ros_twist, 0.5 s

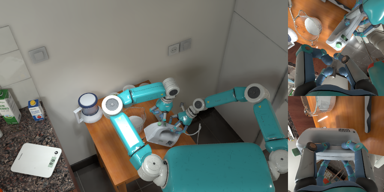R 403 134 162, -14 66 -74, -60 -65 -46, 44, tips 0 -29 122, 28 0 122, 0 28 122, -30 0 123. L 393 208 294, -2 22 -97, 8 -97 -22, 6, tips 0 0 123, 19 0 91, 0 -19 91, -19 0 91. Base. Camera -574 288 1561, 66 0 -75, -4 -100 -3

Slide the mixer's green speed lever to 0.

right_twist: {linear: {x: -0.010, y: -0.003, z: 0.016}, angular: {x: -0.15, y: -0.07, z: -0.17}}
right_gripper: {position: 0.029}
right_thumb: {thumb_x: 0.000, thumb_y: 0.000, thumb_z: 0.000}
right_index: {index_x: 0.000, index_y: 0.000, index_z: 0.000}
right_middle: {middle_x: 0.000, middle_y: 0.000, middle_z: 0.000}
right_ring: {ring_x: 0.000, ring_y: 0.000, ring_z: 0.000}
left_twist: {linear: {x: 0.024, y: -0.052, z: -0.020}, angular: {x: 0.00, y: 0.00, z: 0.00}}
left_gripper: {position: 0.006}
left_thumb: {thumb_x: 0.000, thumb_y: 0.000, thumb_z: 0.000}
left_index: {index_x: 0.000, index_y: 0.000, index_z: 0.000}
left_middle: {middle_x: 0.000, middle_y: 0.000, middle_z: 0.000}
left_ring: {ring_x: 0.000, ring_y: 0.000, ring_z: 0.000}
cmd_vel: {linear: {x: 0.000, y: 0.000}, angular: {z: 0.000}}
